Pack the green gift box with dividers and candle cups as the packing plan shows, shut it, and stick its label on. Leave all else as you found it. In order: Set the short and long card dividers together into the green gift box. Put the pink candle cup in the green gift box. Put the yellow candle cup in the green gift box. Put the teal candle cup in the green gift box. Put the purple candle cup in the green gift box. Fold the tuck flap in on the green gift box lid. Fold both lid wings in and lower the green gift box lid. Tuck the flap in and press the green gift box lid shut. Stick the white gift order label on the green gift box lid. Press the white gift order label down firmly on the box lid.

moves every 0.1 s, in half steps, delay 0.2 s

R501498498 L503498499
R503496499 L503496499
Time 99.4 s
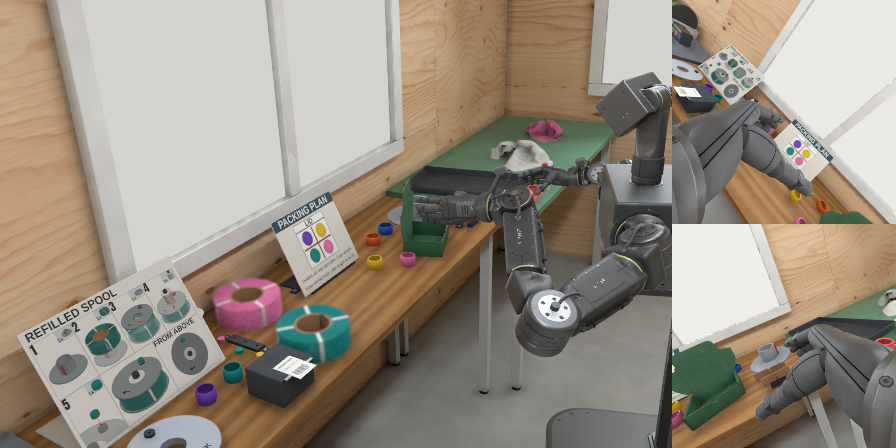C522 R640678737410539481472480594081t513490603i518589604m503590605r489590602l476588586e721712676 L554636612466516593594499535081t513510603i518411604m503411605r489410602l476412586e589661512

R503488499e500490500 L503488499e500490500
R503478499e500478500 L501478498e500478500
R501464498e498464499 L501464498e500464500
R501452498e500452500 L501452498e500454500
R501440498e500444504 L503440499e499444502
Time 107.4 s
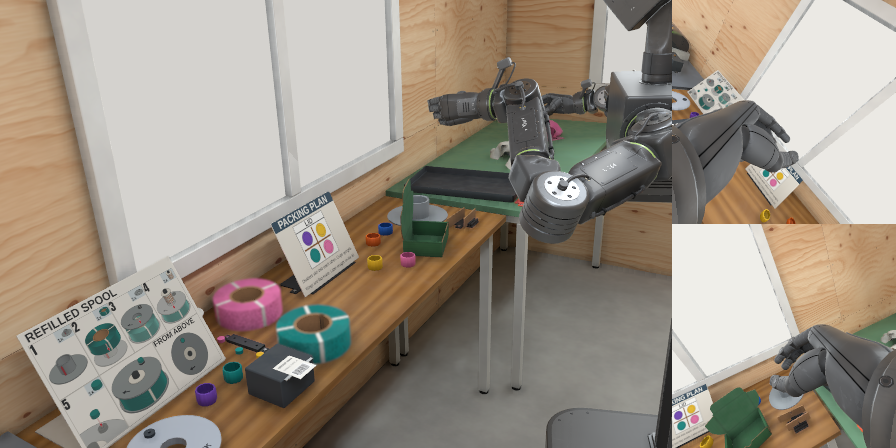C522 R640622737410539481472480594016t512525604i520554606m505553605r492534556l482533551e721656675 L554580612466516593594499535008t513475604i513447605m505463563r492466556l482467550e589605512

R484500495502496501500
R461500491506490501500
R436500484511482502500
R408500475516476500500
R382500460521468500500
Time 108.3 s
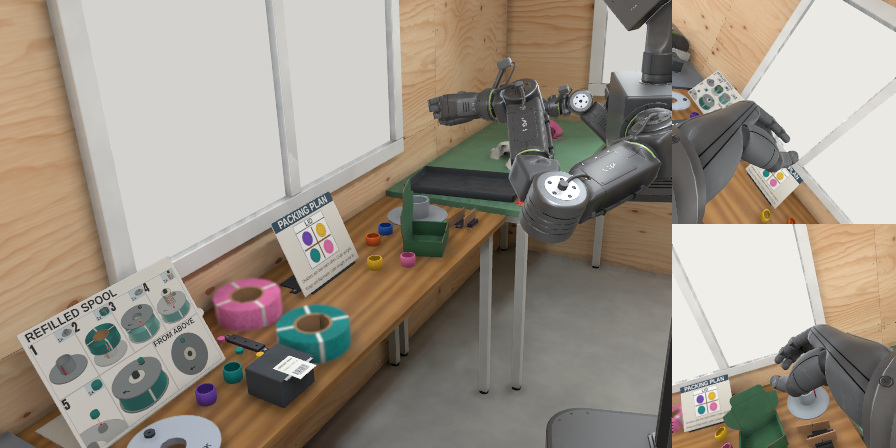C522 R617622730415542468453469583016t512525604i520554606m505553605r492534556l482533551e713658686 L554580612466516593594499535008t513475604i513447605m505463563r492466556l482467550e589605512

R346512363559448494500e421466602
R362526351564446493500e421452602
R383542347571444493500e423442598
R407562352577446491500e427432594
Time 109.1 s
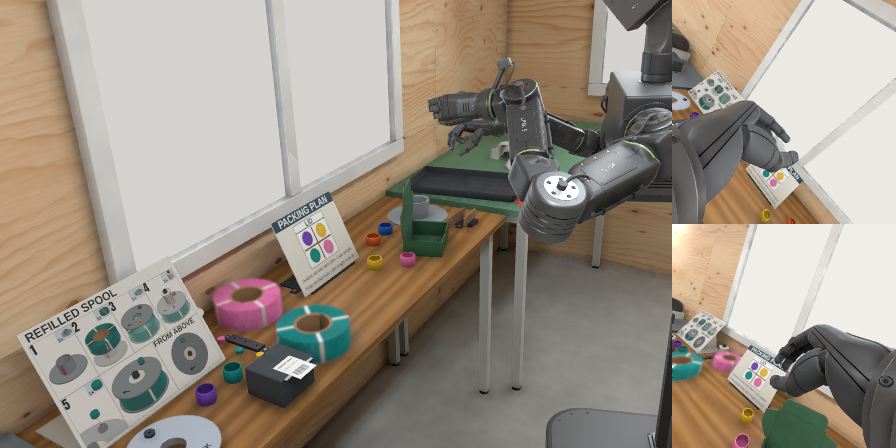C522 R577634689441574467420441512016t512525604i520554606m505553605r492534556l482533551e689646715 L554580612466516593594499535008t513475604i513447605m505463563r492466556l482467550e589605512

R523618467571460488500e477410556
R537614491566464490500e487414546
R545604510558468487500e494420538
R548590521550474489500e501430531
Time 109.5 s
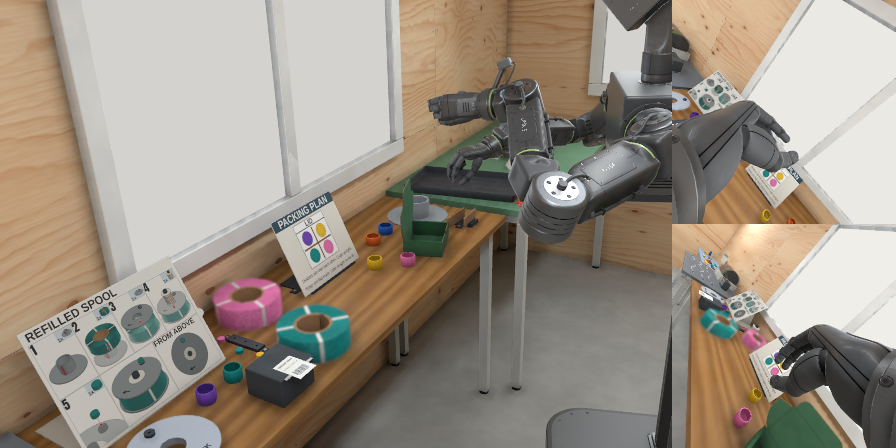C522 R577653680452587487419450470016t512525604i520554606m505553605r492534556l482533551e683633726 L554580612466516593594499535008t513475604i513447605m505463563r492466556l482467550e589605512

R545574526541480489500e500442523
R539556525533484491500e502454517
R530538520523490492500e500466512
R518522513e501484505
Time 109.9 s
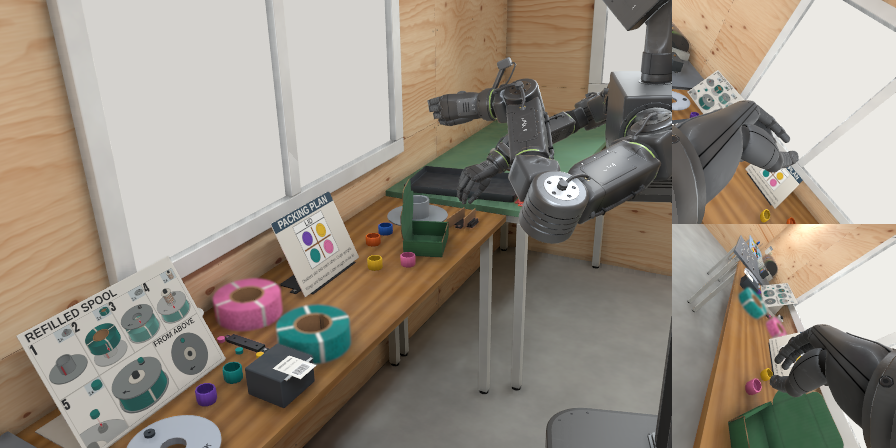C522 R584667683458590505422466448016t512525604i520554606m505553605r492534556l482533551e683622731 L554580612466516593594499535008t513475604i513447605m505463563r492466556l482467550e589605512

Re501494503
R506504501503498499500
hold
hold
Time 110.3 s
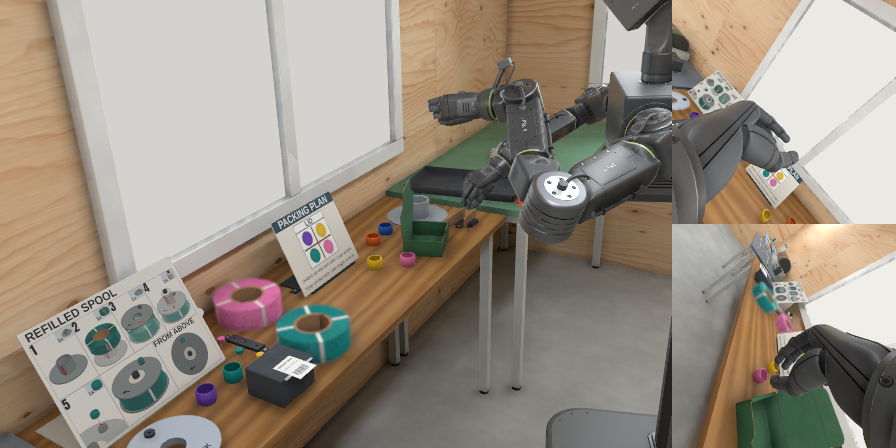C522 R587671686460591510423472443016t512525604i520554606m505553605r492534556l482533551e684618732 L554580612466516593594499535008t513475604i513447605m505463563r492466556l482467550e589605512

hold
R501498498
L501506498496500502500
L496522500485504505500
L489550498471508511500e512516491
L483582497453512517500e519530483
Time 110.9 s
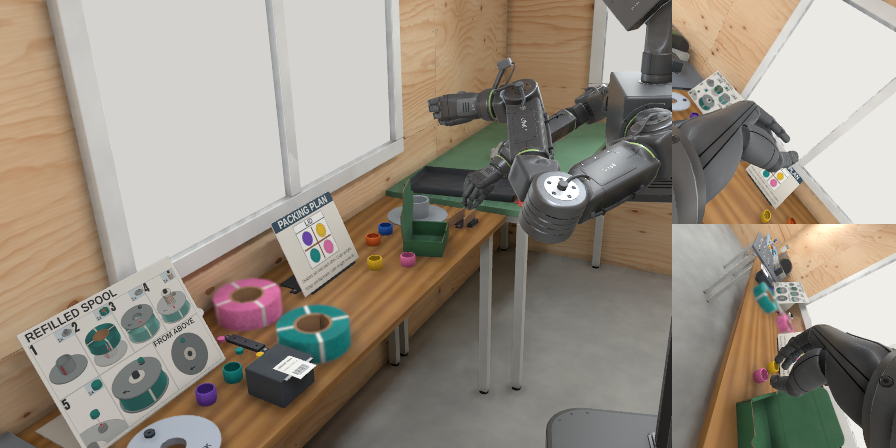C522 R587671686460591510423472442016t512525604i520554606m505553605r492534556l482533551e684618732 L554581612466517592594499535008t513475604i513447605m505463563r492466556l482467550e589605512

L481616493435518525500e527542477
L482648487419524532500e536544470
L489676480405532537500e544550468
L497700468395540541500e551548463
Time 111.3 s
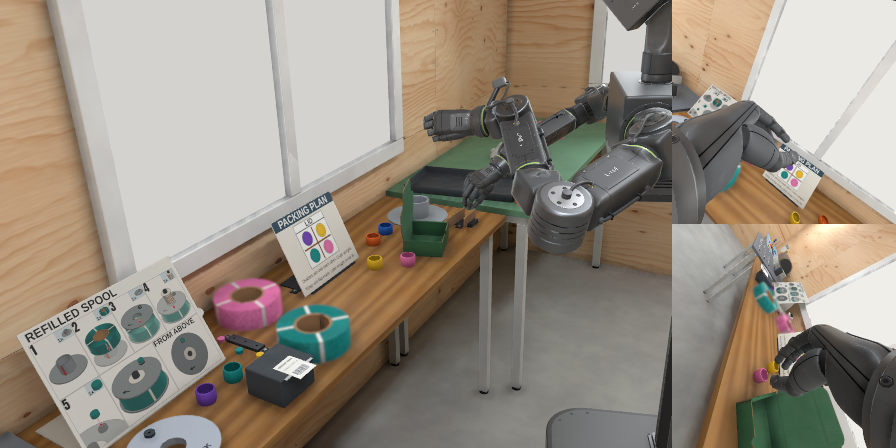C522 R587671686460591510423472442016t512525604i520554606m505553605r492534556l482533551e684618732 L552595612470538588595517526008t513475604i513447605m505463563r492466556l482467550e592609510

L512714459389550545500e557546461
L527722449388558546500e562538457
L541716441392562547500e561532462
L553704436401566544500e560524463
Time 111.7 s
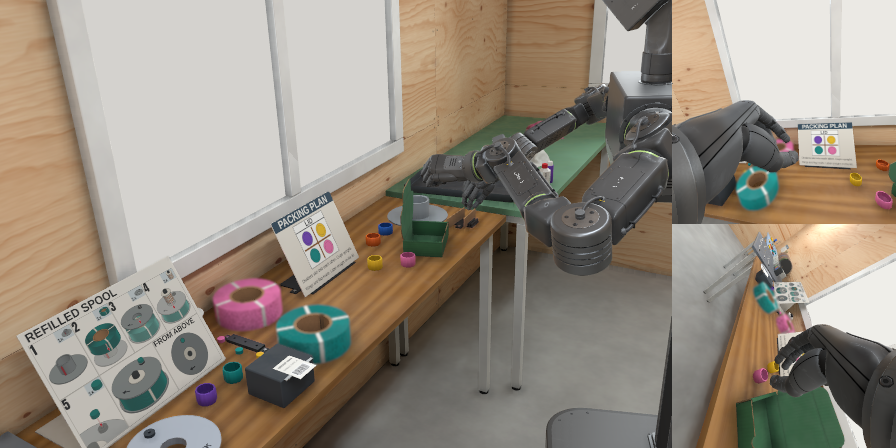C522 R587671686460591510423472442016t512525604i520554606m505553605r492534556l482533551e684618732 L551627607473574562589543487008t513475604i513447605m505463563r492466556l482467550e599616504

L563684435410566540500e556516467
L565658438422564536500e549510471
L561628445436556530500e539504476
L551596456452546523500e531502483
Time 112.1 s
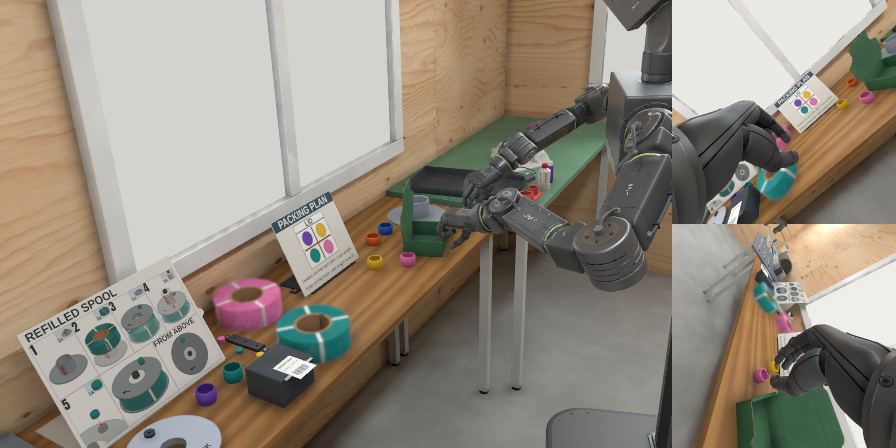C522 R587671685460591510423472442016t512525604i520554606m505553605r492534556l482533551e684618732 L558660596468591527564542436008t513475604i513447605m505463563r492466556l482467550e609621498

L536562470468532516500
L522534482
hold
hold
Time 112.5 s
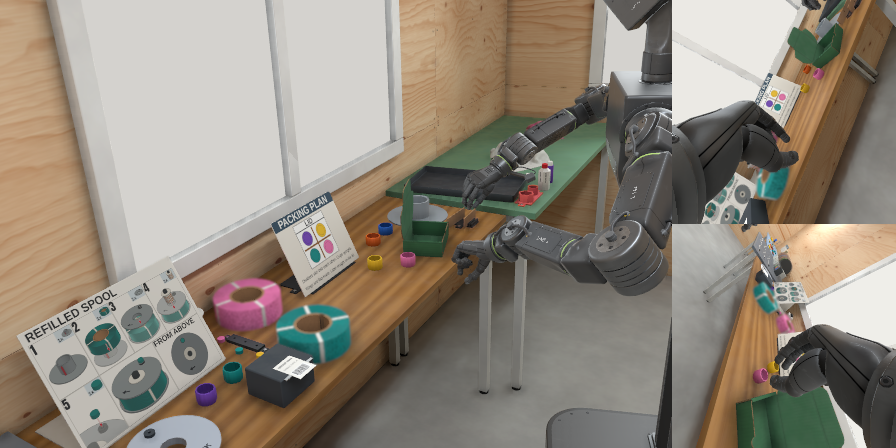C522 R587671685460591510423472442016t512525604i520554606m505553605r492534556l482533551e683618732 L566675589460591512541529414008t513475604i513447605m505463563r492466556l482467550e614622495

hold
L503498499
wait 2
B505501493
B514502480
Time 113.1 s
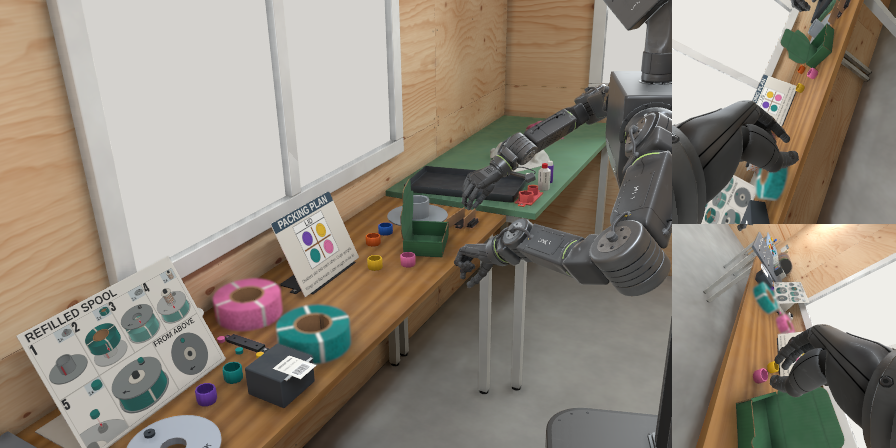C522 R587671685460591510423472442016t512525604i520554606m505553605r492534556l482533551e683618732 L566676588460591511540528412008t513475604i513447605m505463563r492466556l482467550e615622494

B524503465
B534503452
B542504441
B547504434
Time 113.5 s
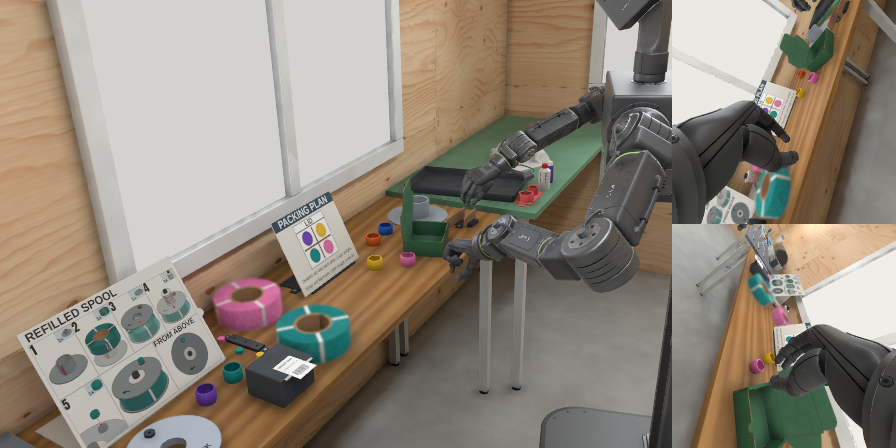C522 R587671693460591513419472448016t512525604i520554606m505553605r492534556l482533551e685618733 L559676597460591514533528410008t513475604i513447605m505463563r492466556l482467550e604622499

B550504429
B551504427
B550504429
B546504435
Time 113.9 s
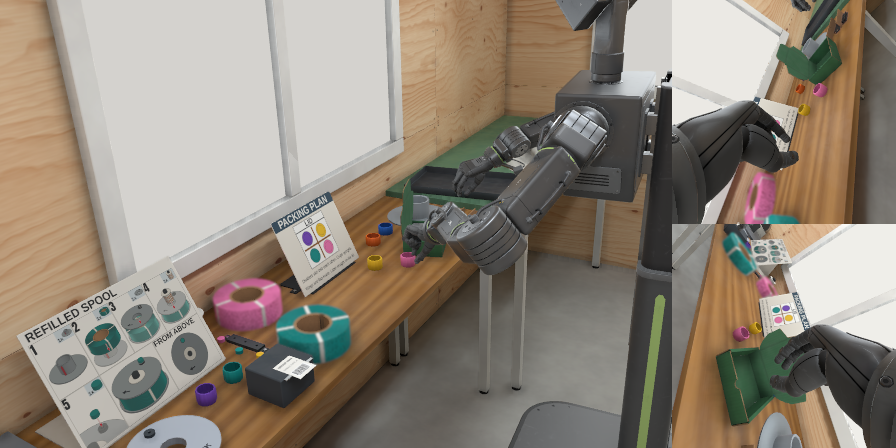C522 R585671715464591521410472465016t512525604i520554606m505553605r492534556l482533551e690618733 L539676627464591521514528405008t513475604i513447605m505463563r492466556l482467550e565622520

B539504444
B531503456
B521502469
B511502484
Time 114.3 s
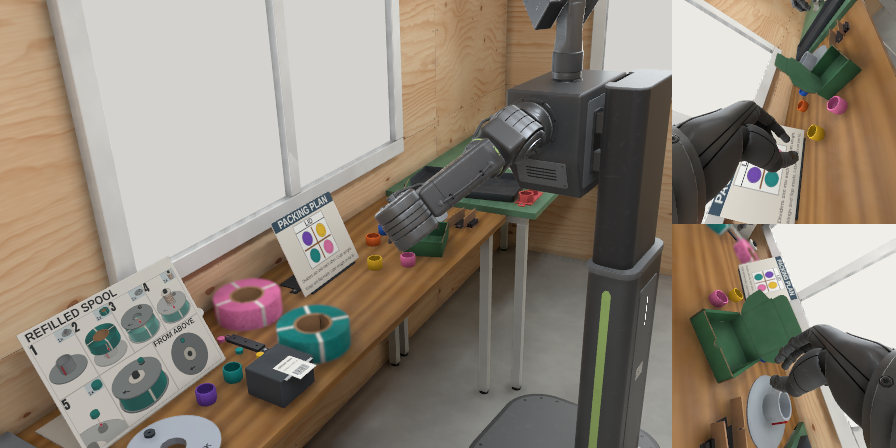C522 R589671734469591527405473482016t512525604i520554606m505553605r492534556l482533551e696618733 L527676656469591527496528404008t513475604i513447605m505463563r492466556l482467550e532621548

hold
hold
hold
hold
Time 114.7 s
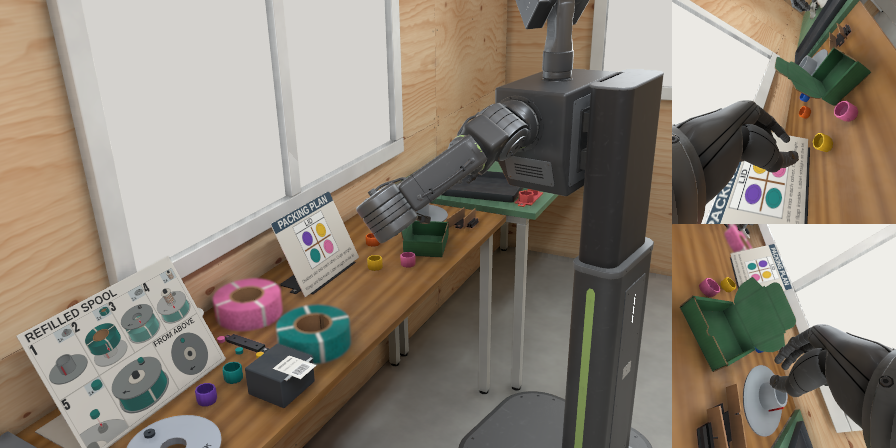C522 R591671738469591528405472486016t512525604i520554606m505553605r492534556l482533551e698617732 L526676663470591529492528404008t513475604i513447605m505463563r492466556l482467550e523621557

hold
hold
hold
hold
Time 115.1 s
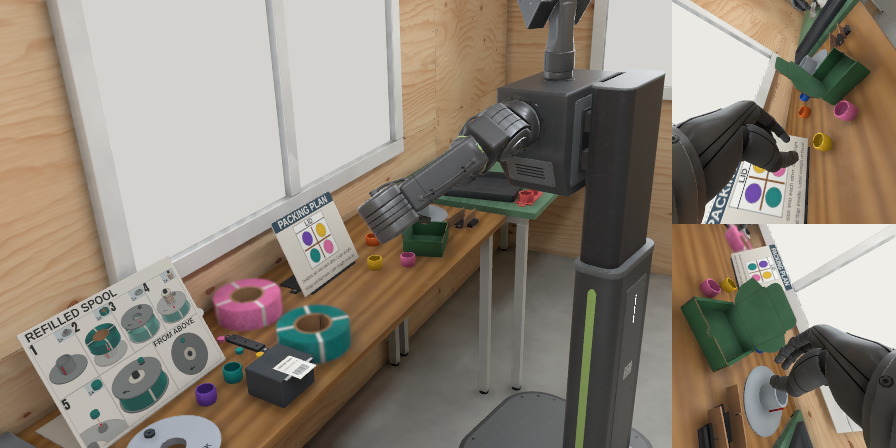C522 R591671738470591528405472486016t512525604i520554606m505553605r492534556l482533551e698618732 L525676663470591529492528404008t513475604i513447605m505463563r492466556l482467550e523622557

hold
hold
R502506504498506499500
R506512510496514495500
R508522518493524492500
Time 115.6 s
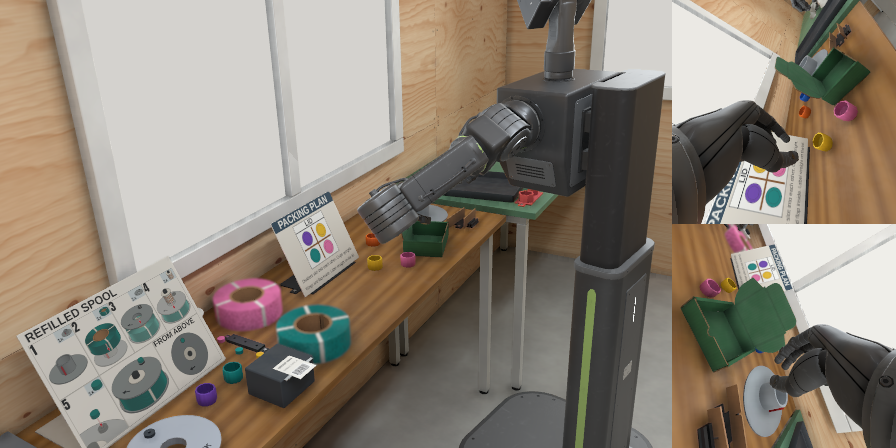C522 R591671738470591528405472486016t512525604i520554606m505553605r492534556l482533551e698618732 L525676663470591529492528404008t513475604i513447605m505463563r492466556l482467550e523622557

R509530524491532488500
R511538529489538487500
R512544535487542486500
R512548535486544485500
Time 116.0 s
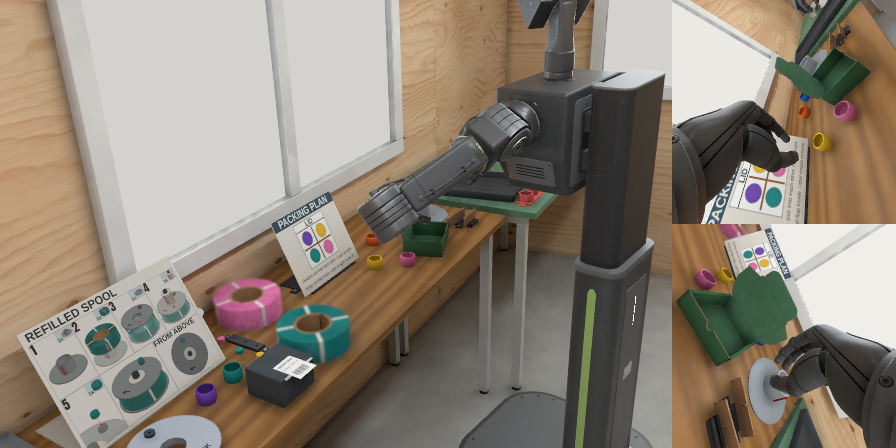C522 R592674741476593528403476497016t512525604i520554606m505553605r492534556l482533551e697621732 L525676663470591529492528404008t513475604i513447605m505463563r492466556l482467550e523622557

R514552536486546485500
R514554536487546483500
R514558536488546484500
R512560535488544484500
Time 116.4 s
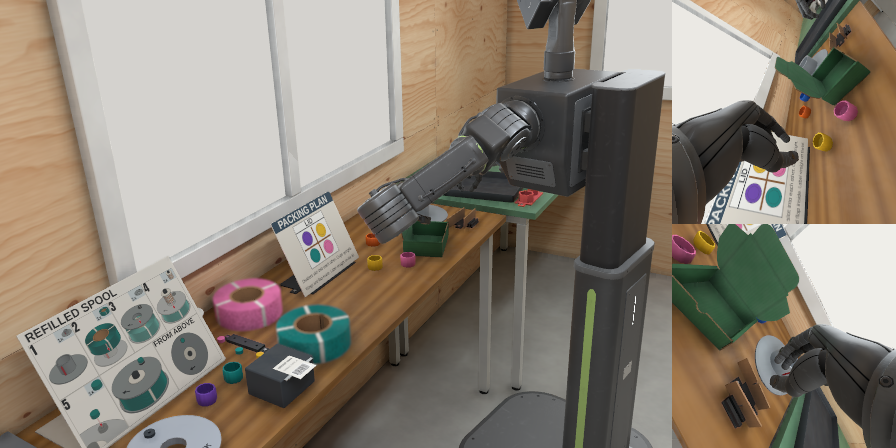C522 R594682746490596525404484521016t512525604i520554606m505553605r492534556l482533551e694627730 L525676663470591529492528404008t513475604i513447605m505463563r492466556l482467550e523622557

R512560532488542484500
R510550527491534488500
R509538521492526491500
R506524513496516495500
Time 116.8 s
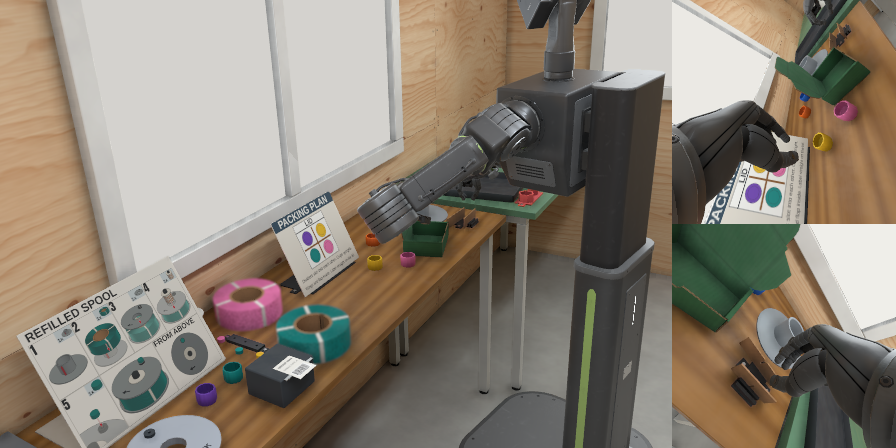C522 R596691752503598519411495545016t512525604i520554606m505553605r492534556l482533551e690635728 L525676663470591529492528404008t513475604i513447605m505463563r492466556l482467550e523621557

hold
R502504501501504498500
hold
hold
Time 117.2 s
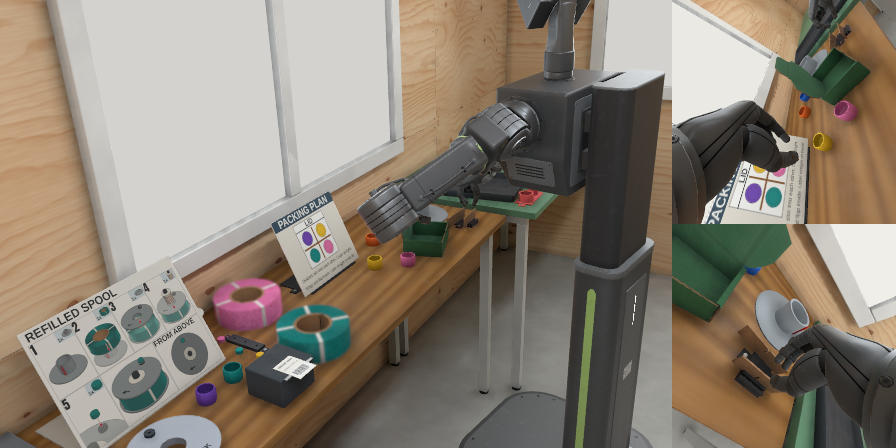C522 R597696755509599514416500555016t512525604i520554606m505553605r492534556l482533551e687639727 L525676663470591529492528404008t513475604i513447605m505463563r492466556l482467550e523621557

R501498498500500500500
R500500500
R502512504500496500500
R502528508500494500500
R502538508500494500500
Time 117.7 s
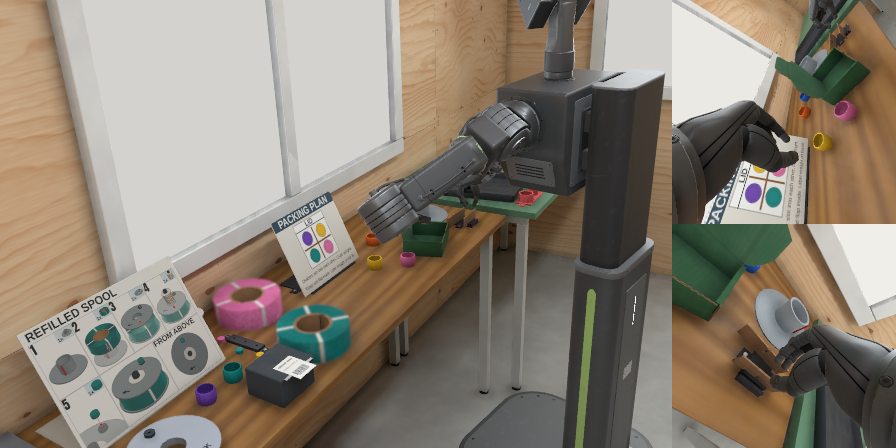C522 R597697755510598515417500556016t512525604i520554606m505553605r492534556l482533551e686639727 L525676663470591529492528404008t513475604i513447605m505463563r492466556l482467550e523621557

R501540505500494500500
R501536503
R502530501
R503520499
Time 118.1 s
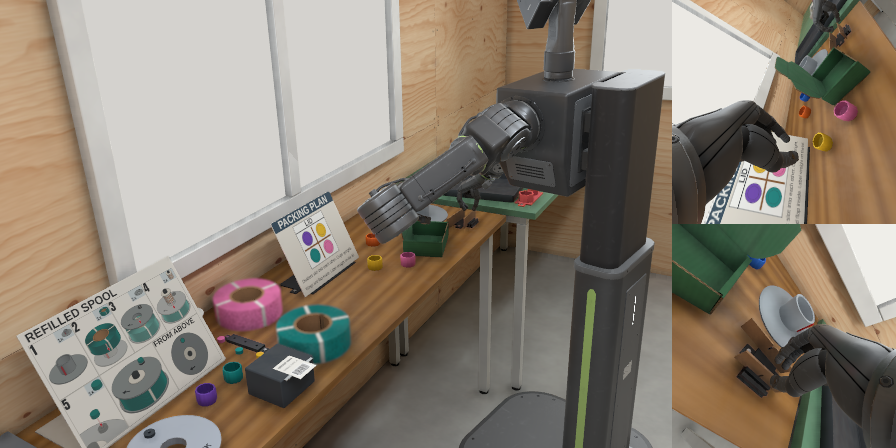C522 R597702756510598515415500553016t512525604i520554606m505553605r492534556l482533551e686640726 L525676663470591529492528404008t513475604i513447605m505463563r492466556l482467550e523621557

hold
R501504498
hold
hold
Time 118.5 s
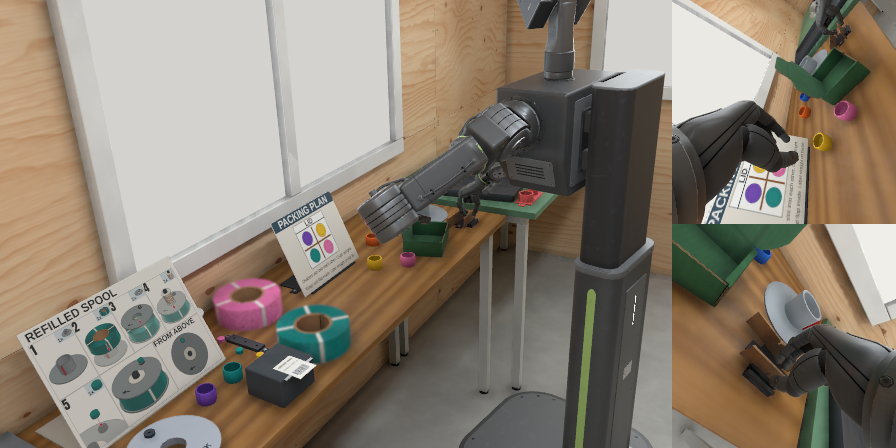C522 R598706756510598515415500552016t512525604i520554606m505553605r492534556l482533551e685642726 L525676663470591529492528404008t513475604i513447605m505463563r492466556l482467550e523621557

hold
Rt500504500i500494500m500495500
hold
Rt500504501i500494500m500495500
Rt500504501i500494500m500495500
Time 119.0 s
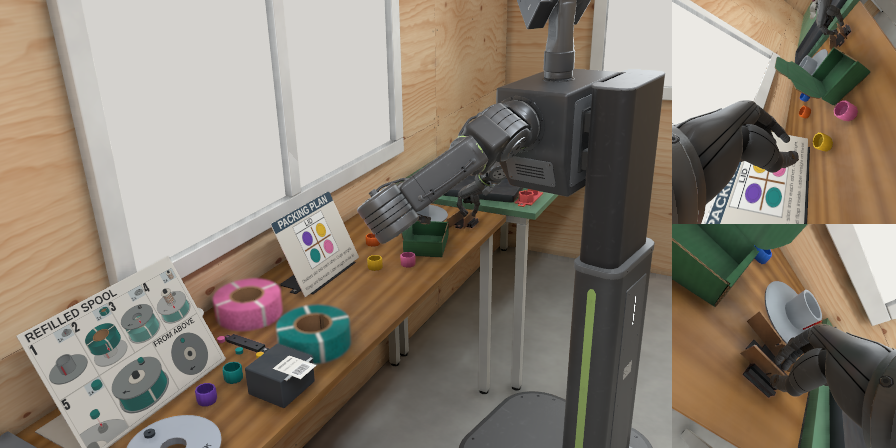C522 R598706756510598515415500552011t512527604i520551606m505551605r492534556l482533551e685642725 L525676663470591529492528404008t513475604i513447605m505463563r492466556l482467550e523621557

Rt500505500i500494500m500495500
Rt500507499i500495499m500495499
Rt501506498i499496498m500498499l500500499
Rt502514495i498493497m499495497r500500498l500500498
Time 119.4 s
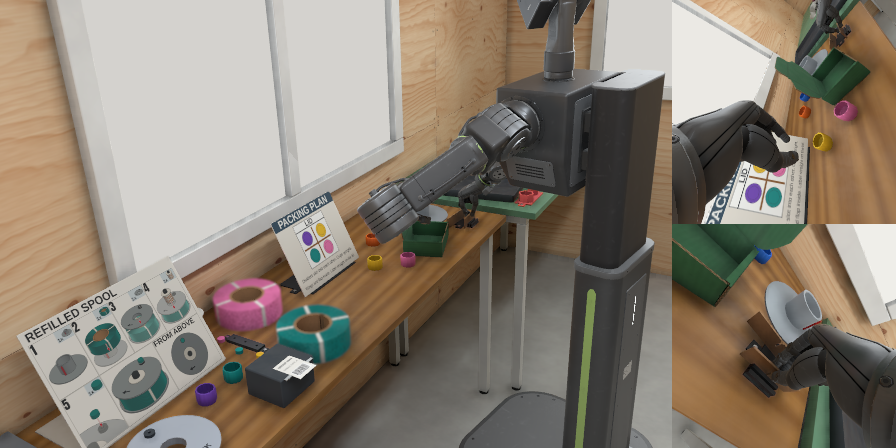C522 R598706756510598515415500552001t512531605i520544606m506545606r492534556l482533551e685642725 L525676663470591529492528404008t513475604i513447605m505463563r492466556l482467550e523621557

Rt503521491i497489496m499491495l501500498
Rt503522490i497488495m499490494r500500497l501500498
Rt503522490l501500498
Rr500500498l501500498
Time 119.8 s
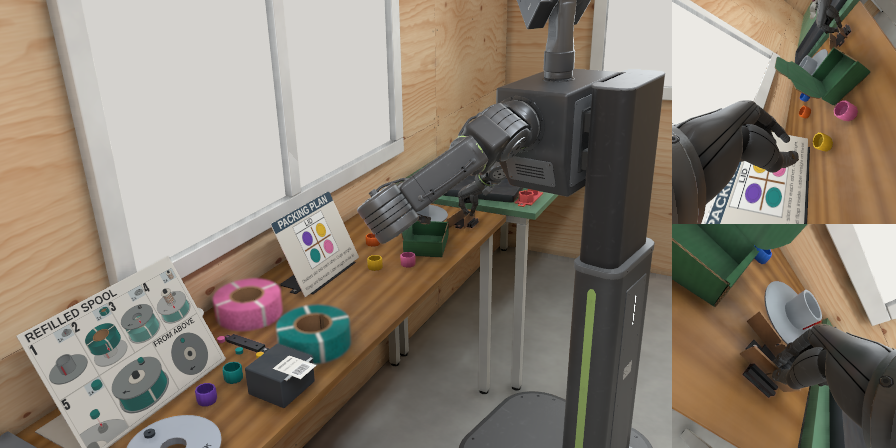C522 R598706756509598515415500552000t513534604i520543606m506544605r492534554l482533549e685642725 L525676663470591529492528404008t513475604i513447605m505463563r492466556l482467550e523621557

Rr500500498l500500498
R501490498r500500498l500500498
R501472498500498500500
R500458500500490500500i495488495r500500498l500501498
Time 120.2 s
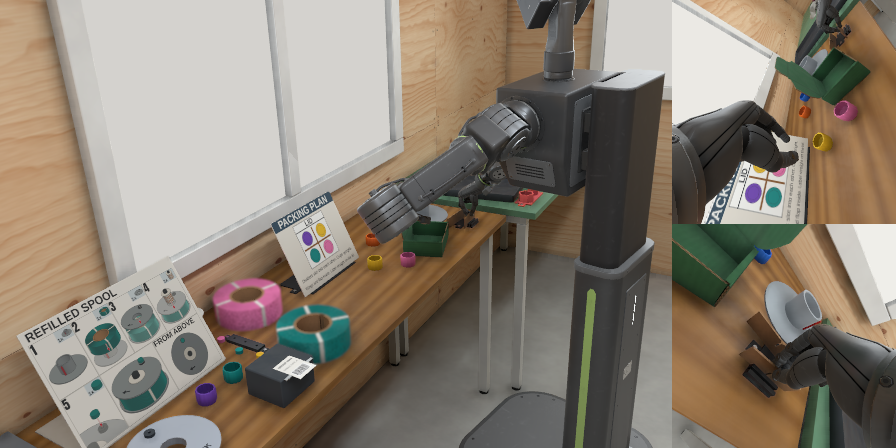C522 R598706756509598515415500552000t513533604i521543606m506544605r492533551l482533546e685642725 L525676663470591529492528404008t513475604i513447605m505463563r492466556l482467550e523621557

R496456500500478500500
R495464501500466500500
R490472501499456502500m498491495r500501498l500501499
R490480501500452500500
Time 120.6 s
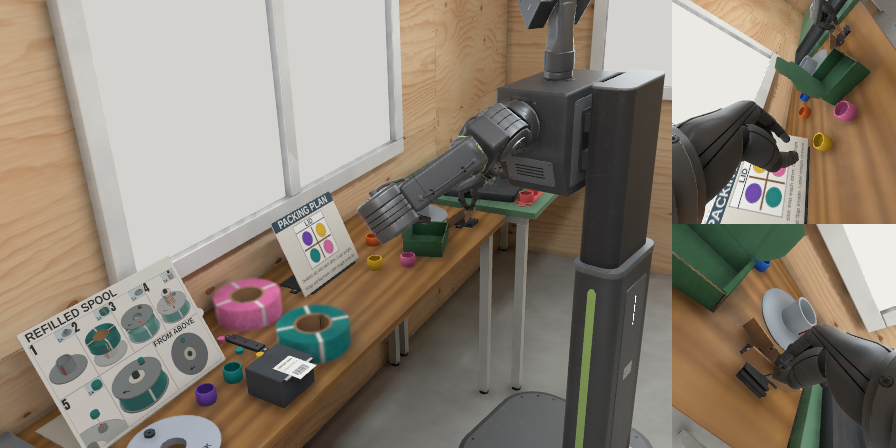C522 R597700756509598516411500547000t512534604i518543606m506544604r492533549l482534544e686639727 L525676663470591529492528404008t513475604i513447605m505463563r492466556l482467550e523621557

R490482501500450500500
R490484501499450502500
R490486501499448502500
R489488503499448502500t503522490i498487494r500501499
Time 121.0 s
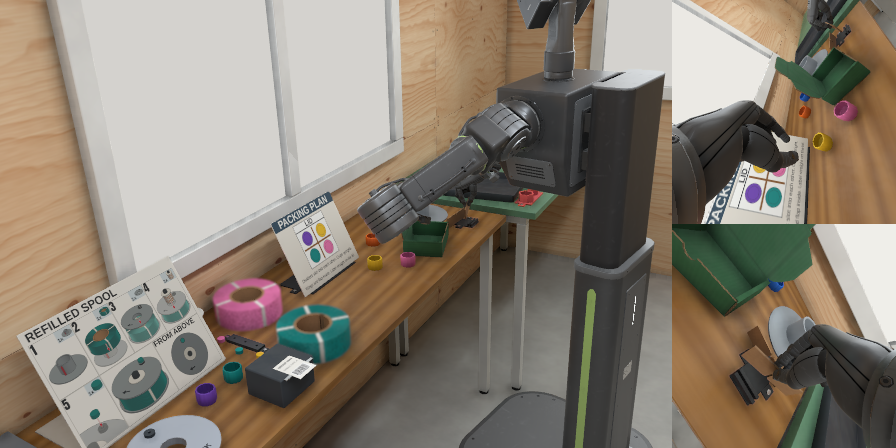C522 R595697756505598517402501522000t512534604i518544606m503544604r492534548l482535543e687634731 L525676663470591529492528404008t513475604i513447605m505463563r492466556l482467550e523622557

R489490503502450501500
R489492503502450501500
R489494503502450501500i502485493m502493497r499501500
R487496502499448502500
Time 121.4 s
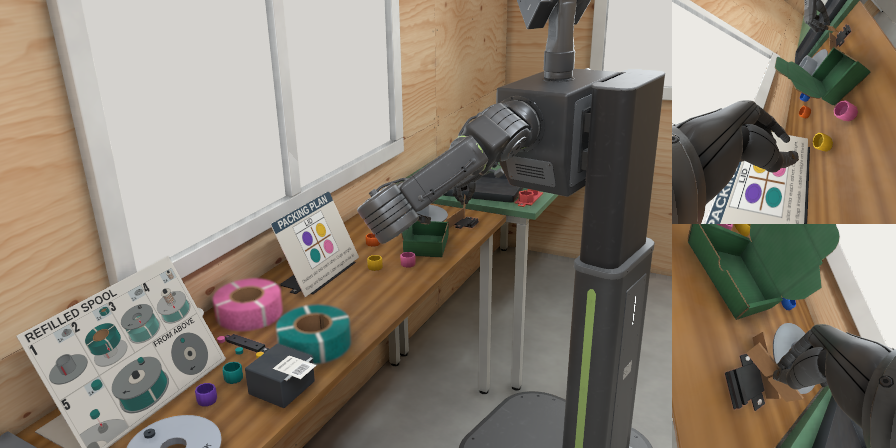C522 R593696757499598518400500494000t512534604i514544606m503542604r492535547l482535543e685629735 L525676663470591529492528404008t513475604i513447605m505463563r492466556l482467550e523622557

R487498502499448502500t502521490i500486494
R487500502500448500500t502522490i496491496m498489494
R488500500500448500500i496493497m497488493
R488500500502448501500
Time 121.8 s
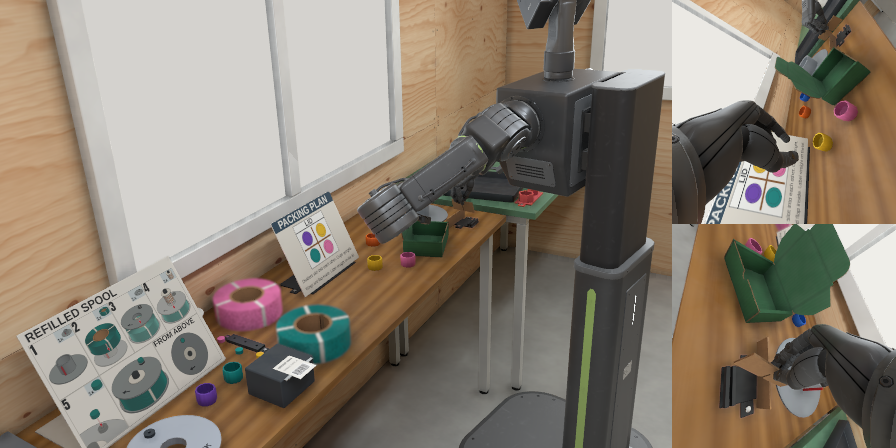C522 R591696758495598516406500467000t511534604i522540605m507545606r491536547l482535543e681628736 L525676663470591529492528404008t513475604i513447605m505463563r492466556l482467550e523621557

R488500500501448503500e457510507
R488500500499450502500
R490498501500452500500t505521490i496491496
R490498501500458500500
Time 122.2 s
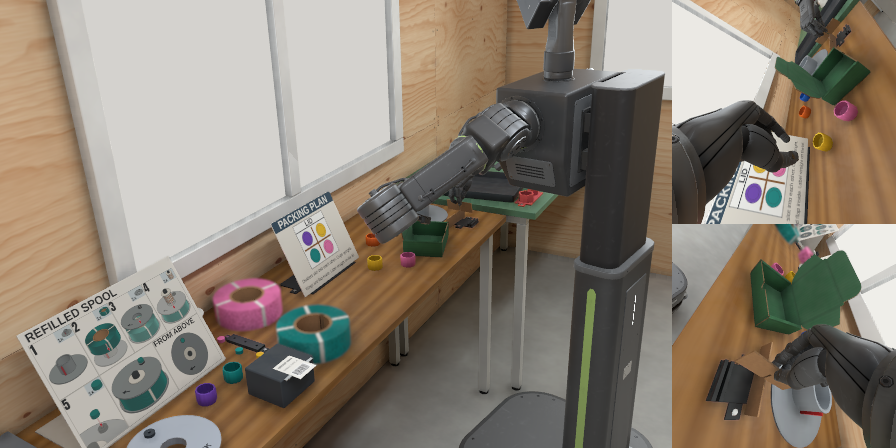C522 R589696758490598514418500442000t510534604i521542605m505545606r491536547l482535543e676631737 L525676663470591529492528404008t513475604i513447605m505463563r492466556l482467550e523621557

R493500500502466501500
R493498500500476500500
R497498501500486500500
R500498500i497489495
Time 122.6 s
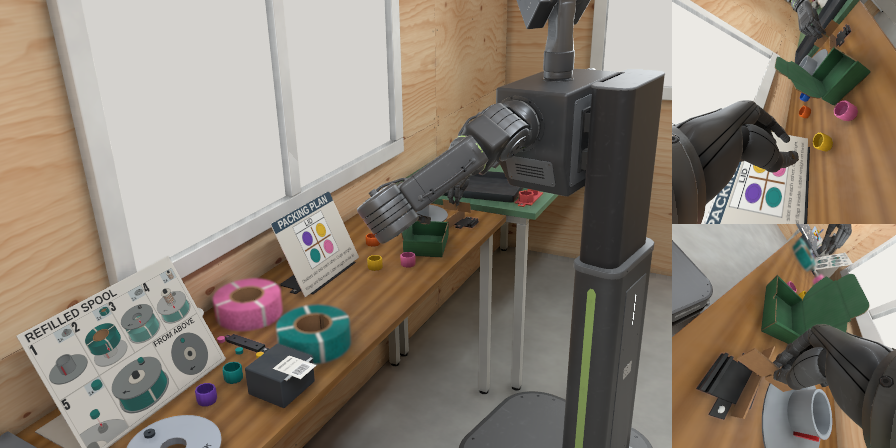C522 R587696758487598512433500425000t511534604i520543605m505545605r491536547l482535543e669632738 L525676663470591529492528404008t513475604i513447605m505463563r492466556l482467550e523621557

hold
hold
hold
R501500498497502505500
